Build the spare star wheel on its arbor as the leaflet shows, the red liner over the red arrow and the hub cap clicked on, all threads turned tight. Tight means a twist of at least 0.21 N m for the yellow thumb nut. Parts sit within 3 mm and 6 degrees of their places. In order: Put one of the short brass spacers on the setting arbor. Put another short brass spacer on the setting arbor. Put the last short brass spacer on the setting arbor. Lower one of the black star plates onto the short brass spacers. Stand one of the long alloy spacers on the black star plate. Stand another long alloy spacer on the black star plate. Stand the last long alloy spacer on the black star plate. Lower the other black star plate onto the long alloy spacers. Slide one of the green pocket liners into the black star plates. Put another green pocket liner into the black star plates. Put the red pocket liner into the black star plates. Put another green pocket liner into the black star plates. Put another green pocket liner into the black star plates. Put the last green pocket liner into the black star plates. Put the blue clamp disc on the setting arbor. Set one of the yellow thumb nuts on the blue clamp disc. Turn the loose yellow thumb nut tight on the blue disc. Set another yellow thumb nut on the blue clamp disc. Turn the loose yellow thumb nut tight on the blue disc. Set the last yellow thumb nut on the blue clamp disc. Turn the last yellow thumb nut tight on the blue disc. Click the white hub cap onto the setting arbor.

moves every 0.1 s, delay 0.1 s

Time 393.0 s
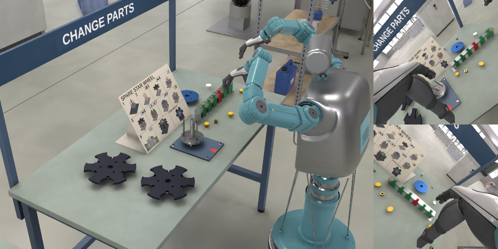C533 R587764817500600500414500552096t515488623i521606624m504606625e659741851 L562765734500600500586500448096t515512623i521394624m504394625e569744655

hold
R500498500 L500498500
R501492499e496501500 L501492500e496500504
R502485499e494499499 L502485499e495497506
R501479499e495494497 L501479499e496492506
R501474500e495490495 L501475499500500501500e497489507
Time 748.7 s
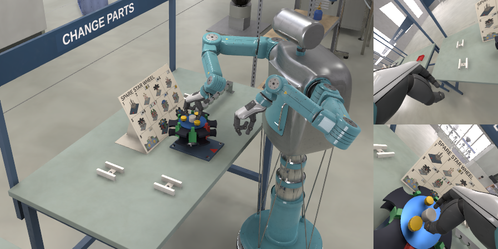C533 R511796732500600501414499551026t515518624i515575626m507544574e533733790 L557752629500600500597500526006t515468624i516438625m506456574e635726591

R506464525501498500500t500486500i500514500e507468527
R508465533501495500500t500488500i500512500
R508466536500491499500
R508464537500487500500
R509466538500483500500
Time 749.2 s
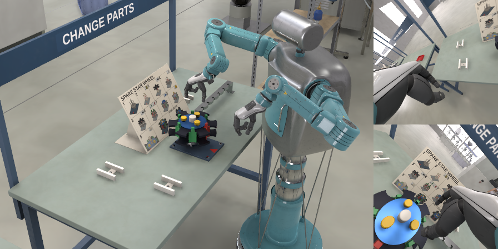C533 R514778745499600501410499544048t515504624i515590626m507544574e539719806 L557752629500600500597500525006t515468624i516438625m506456574e634727591

R508467538500478500500
R508467537500474499500
R508467537500470499500
R508468536500469500500
R506475529501474500500
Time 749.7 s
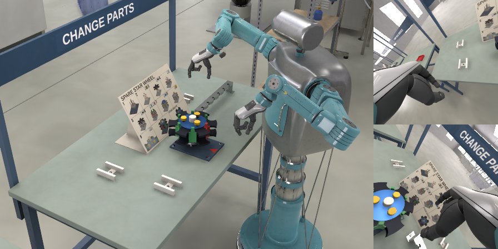C533 R519760765500600500400500503050t515503624i515591626m507544574e558720836 L557752629500600500597500525006t515468624i516438625m506456574e634727591

R504483519501482500500
R501492509501491500500
R500497503500497500500
R500500500
hold
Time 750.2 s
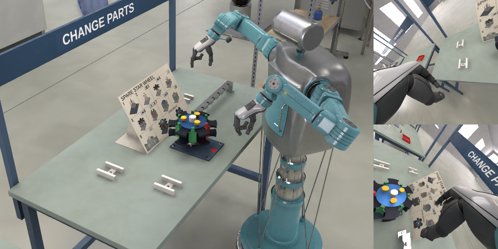C533 R521751774499600500403499475050t515503624i515591626m507544574e570725846 L557752629500600500597500526006t515468624i516438625m506456574e634727591

hold
hold
R500501500
R501501501501500499500
hold
R500500500500500500500
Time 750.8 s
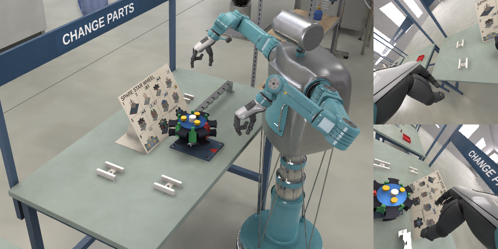C533 R521752774500600501403500475050t515503624i515591626m507544574e570725846 L557752629500600500597500526006t515468624i516438625m506456574e634727591

hold
hold
hold
hold
hold
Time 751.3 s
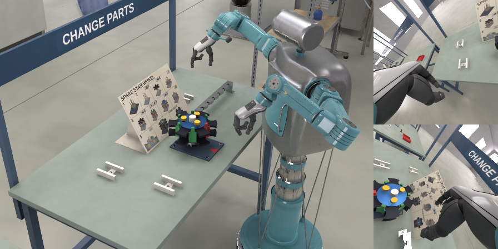C533 R521752774500600500403500475050t515503624i515591626m507544574e570725846 L557752629500600500597500525006t515468624i516438625m506456574e634727591

hold
hold
hold
hold
hold
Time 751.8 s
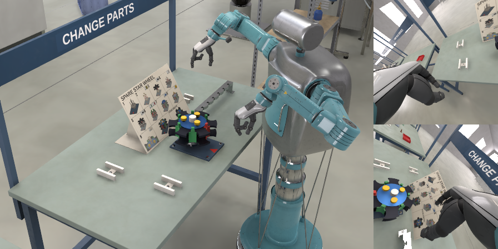C533 R521752774500600500403500475050t515503624i515591626m507544574e570725846 L557752629500600500597500525006t515468624i516438625m506456574e634727591

done
